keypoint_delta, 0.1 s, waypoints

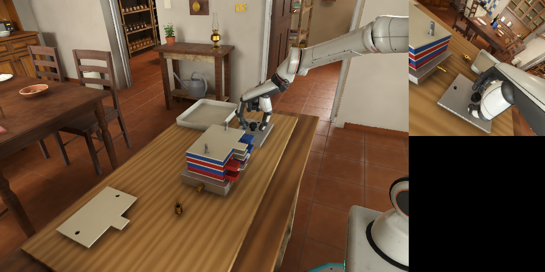R 169 509 908, -1 100 -1, -89 0 46, 44, tips 21 34 177, 34 99 178, 9 100 178, -14 57 88, -31 56 81. Base. Camera 566, -3 52 85, 100 5 0

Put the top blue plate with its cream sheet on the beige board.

R501499500496500503504501499t500500500i500500500m499501500r500500504l501500502 B500500500
